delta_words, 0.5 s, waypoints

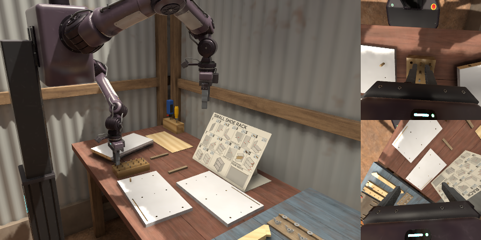R 102 259 1031, 0 100 0, 17 0 99, 110. L -325 636 1249, 0 100 0, -53 0 85, 20. Base. Camera 711, 0 31 95, 100 -1 0

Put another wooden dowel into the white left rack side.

R left 1 up 1 tipright 1 L down 24
